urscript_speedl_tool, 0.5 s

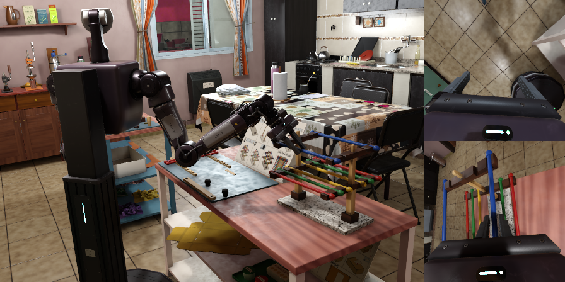R 296 445 1399, 60 77 -22, -75 45 -49, 21. L -764 659 2095, -4 99 15, 93 9 -35, 110. Base. Camera 725, -1 27 96, 100 5 0

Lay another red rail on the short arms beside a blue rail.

speedl(in_tool([-0.015, -0.008, -0.072, 0.03, 0.00, -0.03]), a=5) # right
rq_move(207) # right
speedl(in_tool([0.000, 0.000, 0.000, 0.00, 0.00, 0.00]), a=5) # left
rq_move(0) # left
set_base([0.000, 0.000, 0.000])
